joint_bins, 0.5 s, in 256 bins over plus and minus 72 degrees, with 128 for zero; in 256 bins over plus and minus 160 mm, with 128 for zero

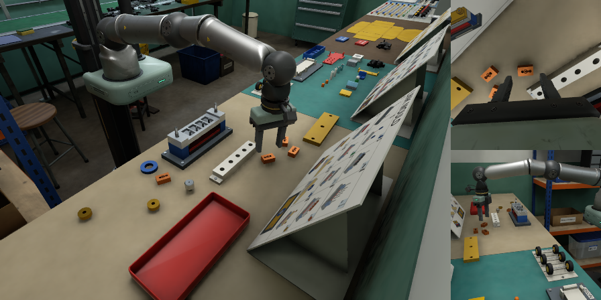R joints -1 74 -20 26 20 82 25, 774 -41 56, 0 0 -100, -53 -85 0, 54. Torso joints 474. Camera 1042 -588 516, -48 62 -63, 79 61 0

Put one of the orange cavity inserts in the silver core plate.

128 130 129 130 128 123 128 125 128
